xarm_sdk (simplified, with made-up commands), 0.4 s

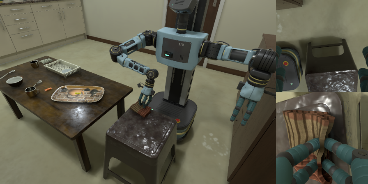R 395 -68 10, 36 -5 -93, -92 14 -36, 1, tips 19 -7 131, 19 9 132, -19 6 132, -19 -11 132. L 489 446 277, 0 0 -100, 100 -9 0, 112, tips 19 66 131, 19 -66 131, -19 -66 131, -19 66 131. Camera 1128 350 705, -69 -44 -57, -54 84 1
right.set_servo_cartesian([395.2, -68.3, 10.5, -159.0, 0.1, -98.4])
right.set_gripper_position(4)
right.move_thumb(18.6, -7.3, 131.3)
right.move_index(18.6, 9.4, 131.6)
right.move_middle(-18.6, 6.3, 131.9)
right.move_ring(-18.6, -10.9, 132.4)
left.set_servo_cartesian([489.5, 446.2, 276.9, 179.9, 0.0, 85.1])
left.set_gripper_position(850)
left.move_thumb(18.6, 66.1, 131.0)
left.move_index(18.6, -66.0, 131.1)
left.move_middle(-18.6, -66.0, 131.1)
left.move_ring(-18.6, 66.1, 131.0)

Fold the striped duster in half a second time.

right.set_servo_cartesian([403.0, -69.8, 24.0, -162.3, -0.2, -98.4])
right.set_gripper_position(0)
right.move_thumb(18.4, 20.5, 113.7)
right.move_index(18.6, -29.8, 101.8)
right.move_middle(-18.6, -31.4, 101.3)
right.move_ring(-18.6, 30.7, 101.6)
left.set_servo_cartesian([489.5, 446.2, 277.0, 179.9, -0.1, 85.1])
